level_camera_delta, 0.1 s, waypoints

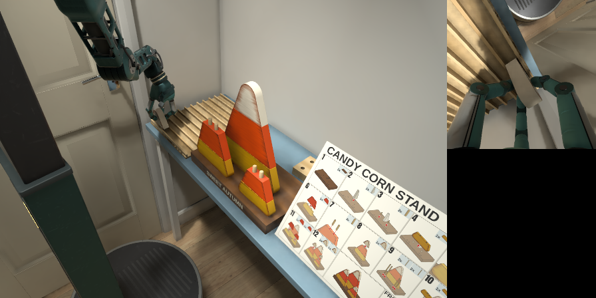R -258 720 1107, -17 98 10, -90 -19 40, 26, tips 0 -19 150, 23 14 153, -15 9 150. Base. Camera 780, -1 63 78, 100 2 0

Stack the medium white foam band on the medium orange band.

R499487498499500501485t500507497i481488492m510494495 B500500500
